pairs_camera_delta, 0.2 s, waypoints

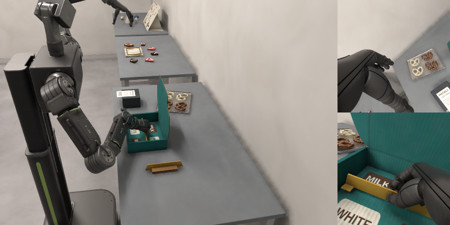R -134 88 1536, -2 46 89, 98 -16 11, 0, tips 12 34 104, 20 45 105, 6 44 105, -8 36 47, -18 35 43. L -258 -505 1583, -3 84 54, -99 7 -16, 81, tips 13 10 103, 18 -89 104, 3 -90 105, -11 -90 102, -24 -88 86. Base. Camera 945, 3 -84 -54

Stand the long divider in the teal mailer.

R: position x=-1 y=+11 z=+6 thumb thumb_x=+0 thumb_y=+10 thumb_z=-3 index index_x=-1 index_y=-4 index_z=-1 middle middle_x=-1 middle_y=-5 middle_z=-3 ring ring_x=+0 ring_y=+0 ring_z=+0 little little_x=+0 little_y=+0 little_z=+0 | L: position x=+0 y=+0 z=+0 | base forward=+0 left=+0 turn_left=+0.0
